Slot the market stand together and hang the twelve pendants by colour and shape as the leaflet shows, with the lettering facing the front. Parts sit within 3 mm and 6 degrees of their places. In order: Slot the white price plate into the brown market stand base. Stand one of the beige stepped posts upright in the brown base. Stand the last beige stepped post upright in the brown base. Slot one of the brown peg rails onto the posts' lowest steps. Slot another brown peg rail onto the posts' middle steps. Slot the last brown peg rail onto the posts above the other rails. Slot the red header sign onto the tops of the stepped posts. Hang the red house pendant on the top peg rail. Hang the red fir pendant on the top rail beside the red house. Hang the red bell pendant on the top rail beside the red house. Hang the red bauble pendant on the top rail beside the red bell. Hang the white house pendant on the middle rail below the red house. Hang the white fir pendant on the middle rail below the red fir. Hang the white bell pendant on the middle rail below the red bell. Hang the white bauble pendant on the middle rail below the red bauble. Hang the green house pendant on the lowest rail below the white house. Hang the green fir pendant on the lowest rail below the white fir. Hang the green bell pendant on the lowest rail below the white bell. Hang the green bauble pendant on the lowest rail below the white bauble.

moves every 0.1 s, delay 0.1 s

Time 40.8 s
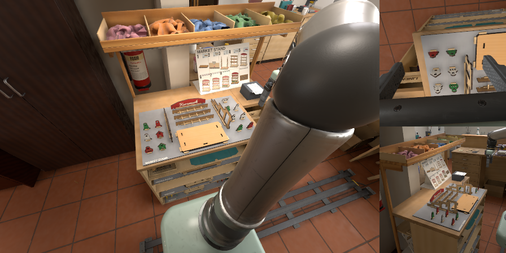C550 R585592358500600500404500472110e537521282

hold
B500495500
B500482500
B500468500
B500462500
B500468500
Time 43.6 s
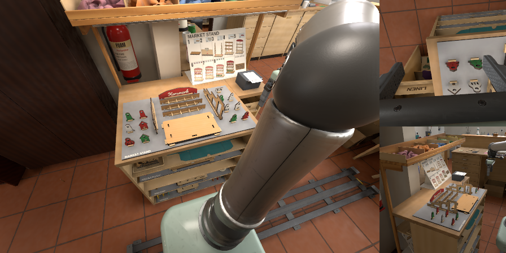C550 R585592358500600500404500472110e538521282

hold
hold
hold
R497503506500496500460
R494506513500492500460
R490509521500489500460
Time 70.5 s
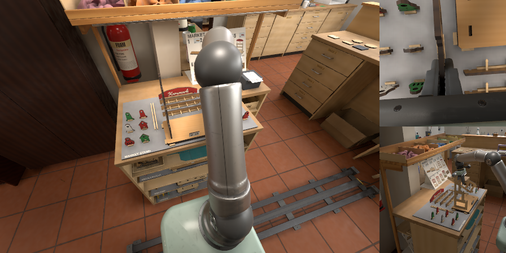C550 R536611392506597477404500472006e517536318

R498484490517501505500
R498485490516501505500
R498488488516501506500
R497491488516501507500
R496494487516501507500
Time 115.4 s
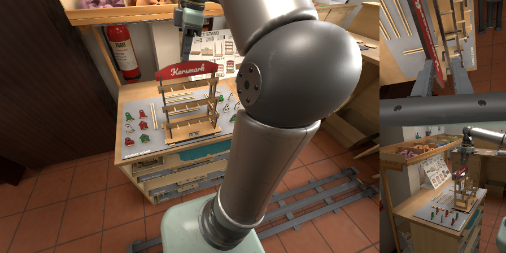C550 R496553365480598498512500401024e527521283

R472504478500517502500
R471506478500518501500
R471506478500518501500
R473507479500518501500
R473510482500518501500
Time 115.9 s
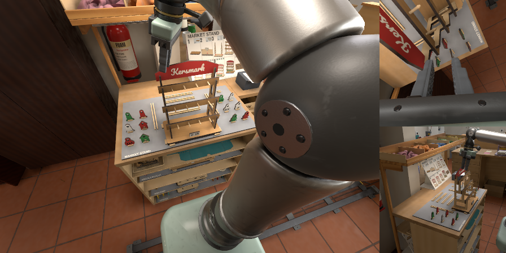C550 R480555353478597506478501402024e528520270

R474515486500518501500
R474519489501517502500
R476525494501517502500
R478529498501518502528
R478533501502518502500
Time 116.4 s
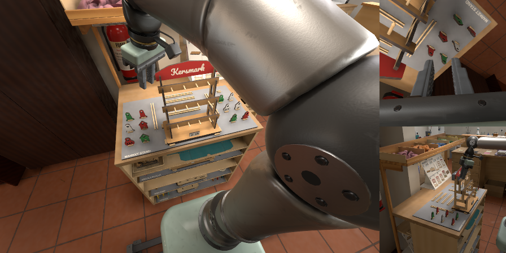C550 R465568347479596515443500418035e528520263

R478535502502518502500
R479537503502518502500
R479538504501518502500
R480539504501517502500
R482542506502517501500
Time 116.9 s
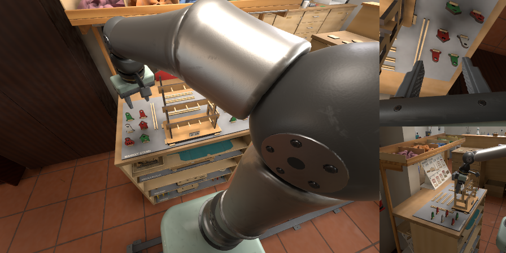C550 R454586348482595524421500439052e526520267

R485545507502517501500
R488548508501516501500
R492548509501514501500
R496545510501512501500
R498535508500509500500
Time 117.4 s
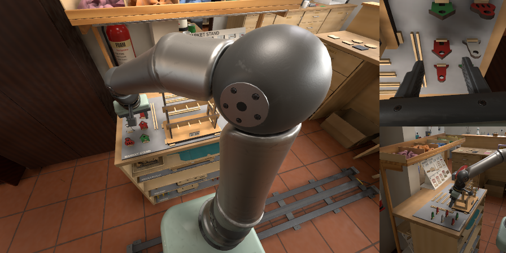C550 R447612353489595531406500465052e520521281

R499524505500506500500
R500511502
R501503501
hold
hold
R499508503
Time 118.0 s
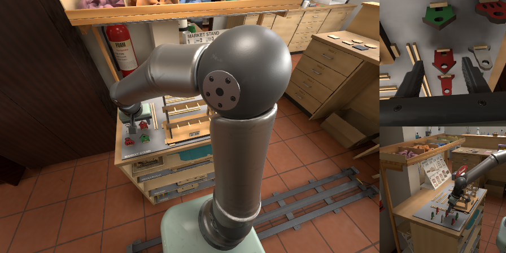C550 R447621355491594532404500472052e517523288

R498518506
R497524508
R497524507
R498521507
R498515505
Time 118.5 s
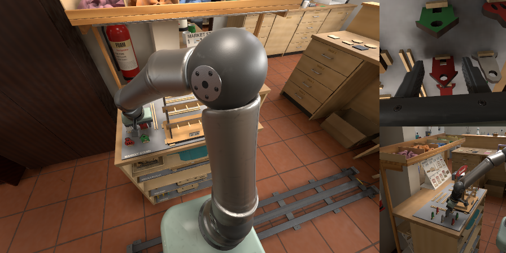C550 R446630358491595531404500472052e513526295

R499508502
hold
hold
R500500500499500500460
R500500500499500500460
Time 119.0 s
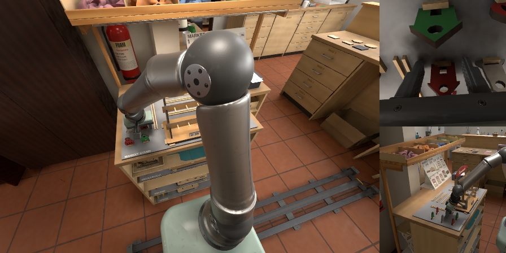C550 R446635359491594532404500472052e511527298

R500500500500500500465
hold
hold
hold
R500490500
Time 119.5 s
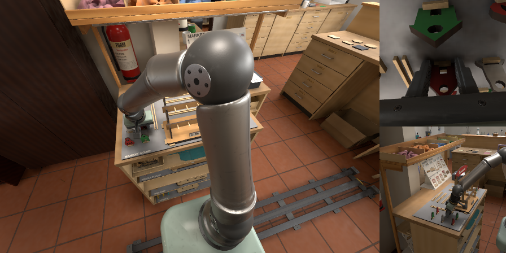C550 R446635359491595531404500472033e511527298

R501478498
R503468491
R505461485
R506456484499500500500
R506454486498500499500
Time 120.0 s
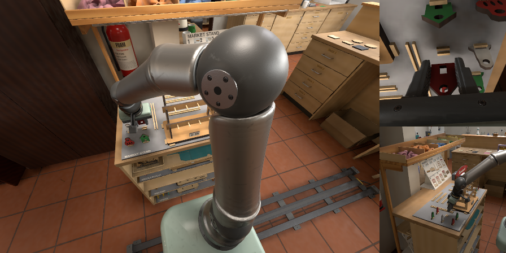C550 R447619354491595531404500472033e516523289

R507453490497500499500
R509453492497500499500
R517457492497500499500
R526463491496500499500
R536473490496500499500
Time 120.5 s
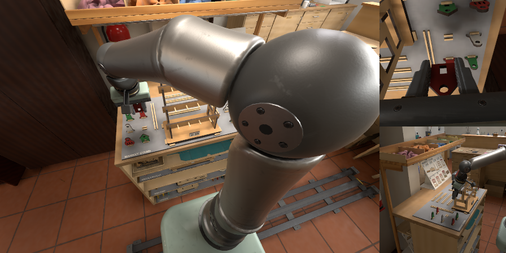C550 R454594349492596526404500471033e523520274

R543483491497500499500
R547489494498500499500
R549493499
R549497505
R547499511
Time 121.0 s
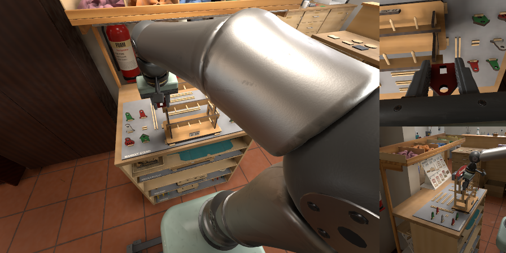C550 R479586346493597523404499471033e530520257

R544500515502501500500
R539500516504501501500
R525500515506500501500
R511500513506500501500
R503500507
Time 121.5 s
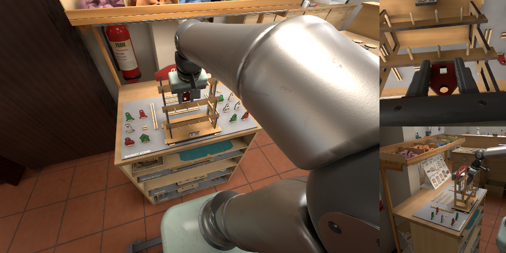C550 R498586355491595529404500472033e532521252

R501500502
hold
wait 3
R499500500
hold
R499500500
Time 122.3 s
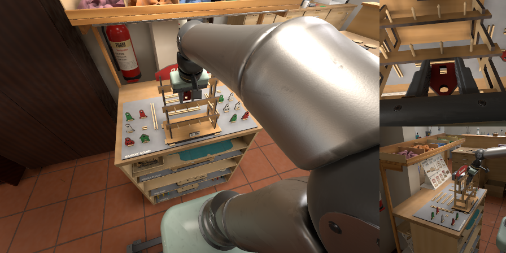C550 R498586355491595530404500472033e532521252

hold
hold
R499500505501500500500
R498501510
R497501511
R497500510
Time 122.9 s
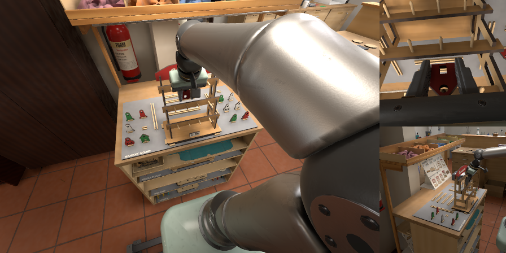C550 R498586358491595531404500472033e531521254

R498500507
R499500504
R500500502
hold
hold
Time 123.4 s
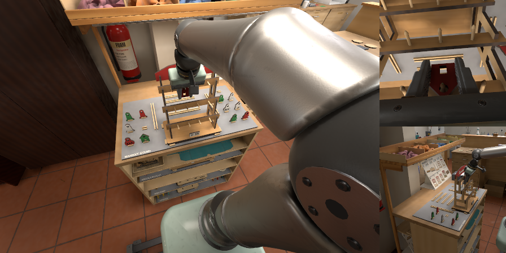C550 R497586361491595531404500472033e531520257

hold
hold
R500500500500500500513
hold
hold
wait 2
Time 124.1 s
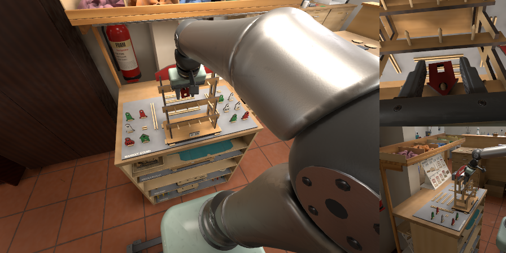C550 R497586361491595531404500472046e531520257

hold
R503497490497500499500
R507493482493500498492
R518492486491500498500
R530494495492500498500
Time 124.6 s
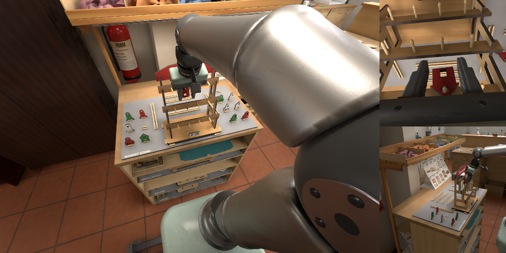C550 R499584356493597525404500472038e531520256

R540497504495500498500
R547499511
R550501515
R551502515
R549506514
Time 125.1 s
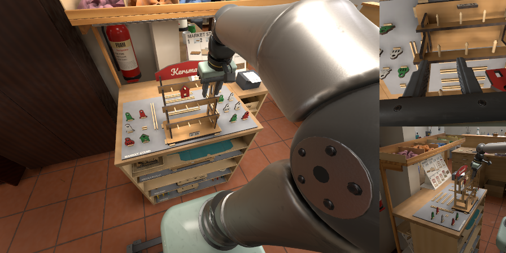C550 R526583361494598519404500472038e532520260

R548513513501500500500
R546520512502500500500
R543527511502500500500
R540532510503501500500
R538533509503501501500
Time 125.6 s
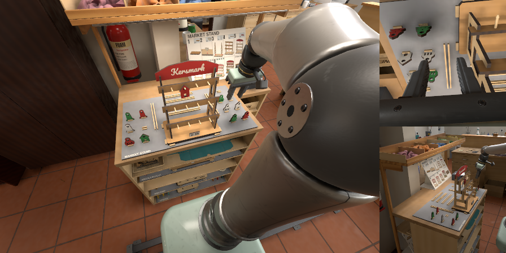C550 R549594367494598521404500471038e532520267

R538533508503500501500
R538534509503500500500
R537533509503500500500
R533531509
R522526508501500500500
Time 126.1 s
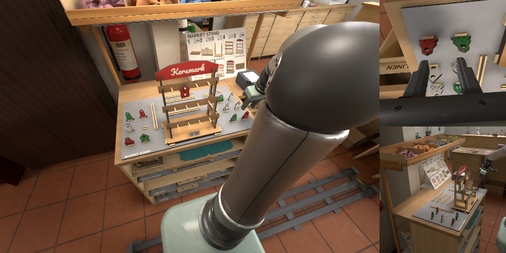C550 R570612372492596526404500472038e535521281

R510519509
R504510505
R501503502
hold
hold
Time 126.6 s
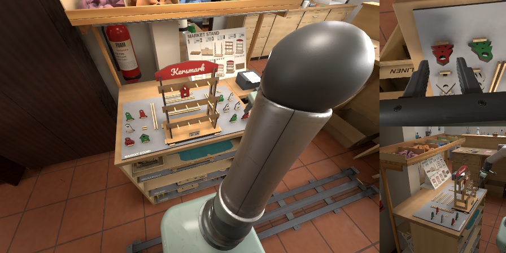C550 R574619375492596526404500472038e537523290

R499508502
R499516504
R499518505
R499514504
R499508502
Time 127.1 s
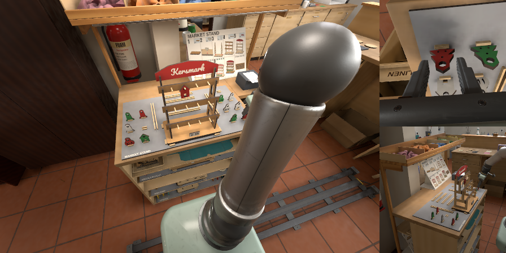C550 R574626377492596526404500472038e538524294

hold
R500500500
R500500500500501500462
R500500500
hold
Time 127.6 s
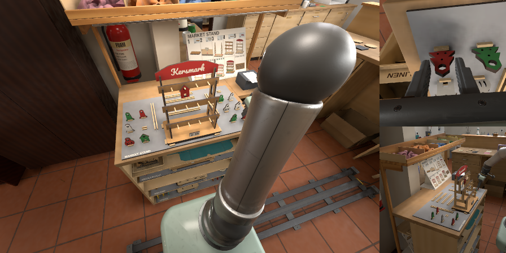C550 R574627377492596526404500472021e538524295

hold
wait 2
R500490500
R500478499
R499465496
R499457494499499500500
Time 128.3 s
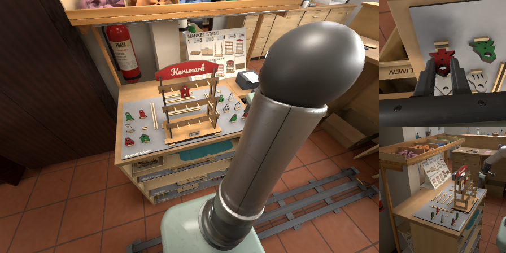C550 R574620377492596526404500472020e537523292

R498453491498499499500
R498452491497500499500
R497451491
R494453491498500500500
R482459490497500500500
